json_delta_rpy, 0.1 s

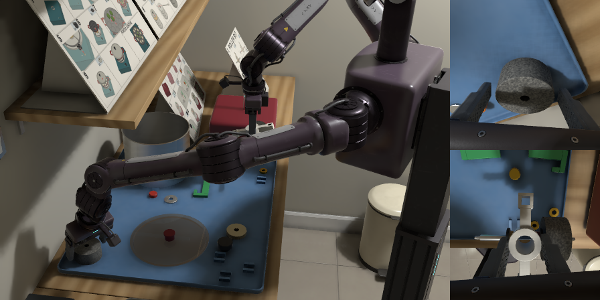R 437 3 186, 0 -1 -100, 50 -87 1, 41. L 613 561 37, 36 -9 -93, 25 97 0, 88. Base. Camera -269 1296 1008, 45 -72 -52, -85 -53 1

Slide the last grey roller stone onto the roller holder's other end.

{"right": {"grip": 0.29}, "left": {"position": {"x": 0.8, "y": 0.0, "z": -3.9}}}
